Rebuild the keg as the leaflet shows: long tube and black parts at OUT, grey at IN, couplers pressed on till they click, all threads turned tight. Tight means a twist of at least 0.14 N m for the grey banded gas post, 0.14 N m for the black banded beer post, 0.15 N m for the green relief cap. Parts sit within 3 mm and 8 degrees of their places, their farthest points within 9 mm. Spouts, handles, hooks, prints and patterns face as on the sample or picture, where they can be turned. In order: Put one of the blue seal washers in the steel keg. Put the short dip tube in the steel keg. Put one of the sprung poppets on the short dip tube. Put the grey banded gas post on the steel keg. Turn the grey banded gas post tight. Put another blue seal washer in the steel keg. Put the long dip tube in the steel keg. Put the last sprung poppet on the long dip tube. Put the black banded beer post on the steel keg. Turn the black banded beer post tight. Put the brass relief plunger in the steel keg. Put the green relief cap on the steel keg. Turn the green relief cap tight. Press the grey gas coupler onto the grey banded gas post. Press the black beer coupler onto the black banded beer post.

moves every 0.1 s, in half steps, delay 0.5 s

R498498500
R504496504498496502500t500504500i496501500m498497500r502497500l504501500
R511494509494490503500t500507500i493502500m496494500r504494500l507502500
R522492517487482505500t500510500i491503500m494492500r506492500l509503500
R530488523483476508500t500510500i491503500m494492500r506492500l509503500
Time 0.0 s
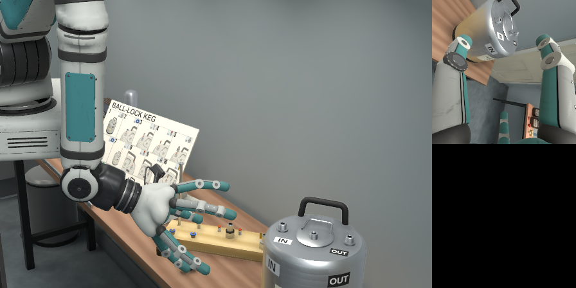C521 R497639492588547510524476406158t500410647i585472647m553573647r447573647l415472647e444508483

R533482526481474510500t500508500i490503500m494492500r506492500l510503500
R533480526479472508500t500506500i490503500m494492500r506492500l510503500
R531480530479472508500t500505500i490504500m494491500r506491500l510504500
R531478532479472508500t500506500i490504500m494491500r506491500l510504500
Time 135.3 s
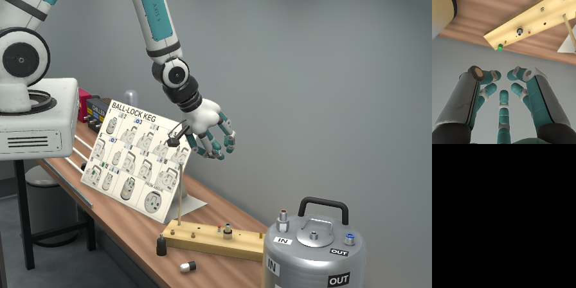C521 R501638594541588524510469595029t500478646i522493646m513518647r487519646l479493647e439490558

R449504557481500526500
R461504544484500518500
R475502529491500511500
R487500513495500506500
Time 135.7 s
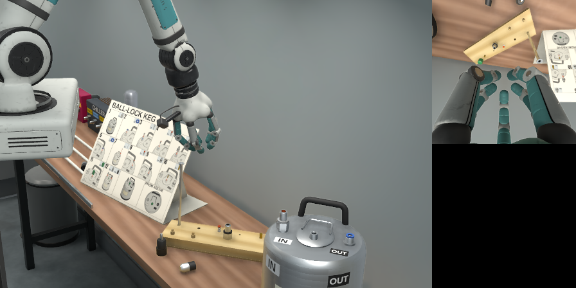C521 R489640609519597514514483597029t500478646i522493646m513518647r487519646l479493647e437492567

hold
R498498498
hold
hold
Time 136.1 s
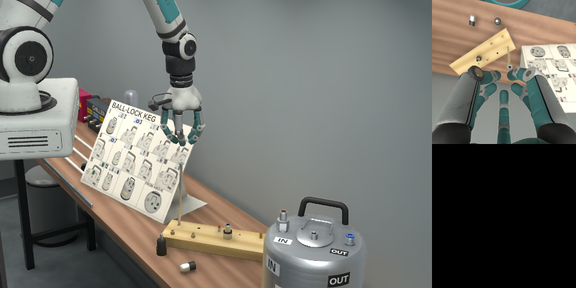C521 R478641621502600500516499599029t500478646i522493646m513518647r487519646l479493647e437496575

R498510498500500500500
R500530498500500502500
R502550500498500504500
R502564500497502506500
R498570498499502506500
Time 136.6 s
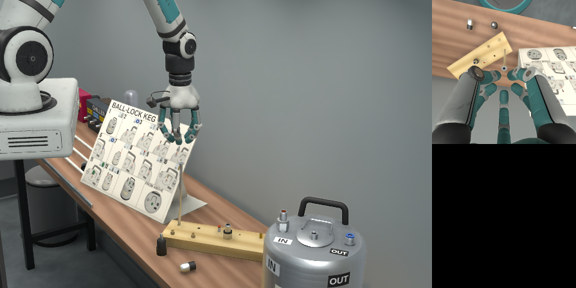C521 R478641622501600500516500599029t500478646i522493646m513518647r487519646l479493647e437497576

R498568496500500502500
R496564496
R494564497
R496564498
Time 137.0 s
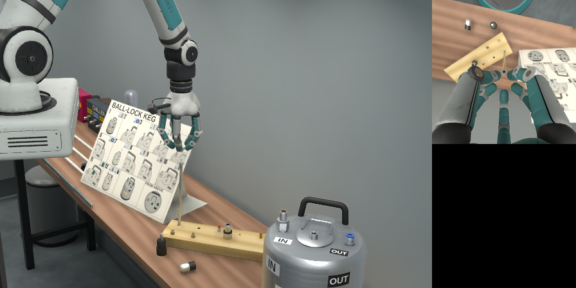C521 R478650622498600498516502599029t500478646i522493646m513518647r487519646l479493647e443504581

R496564496
R496554496
R496542496
R496530496
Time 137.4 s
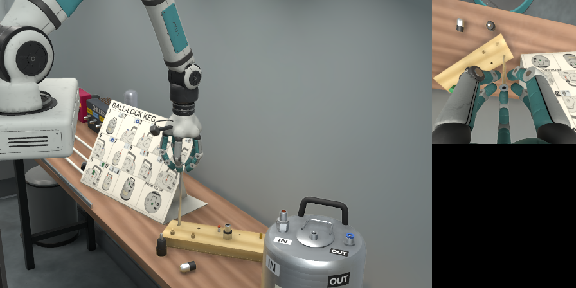C521 R478665622497600497517503599029t500478646i522493646m513518647r487519646l479493647e449514588

R498518498
R498508498
R498502498
hold
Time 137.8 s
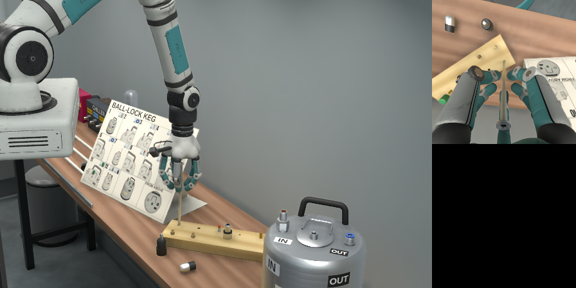C521 R478679621497600497517503599029t500478646i522493646m513518647r487519646l479493647e453524592

hold
Rt500502500i499500500m499498500r501499500l502500500
Rt500505500i496501500m497495500r503496500l505501500
hold
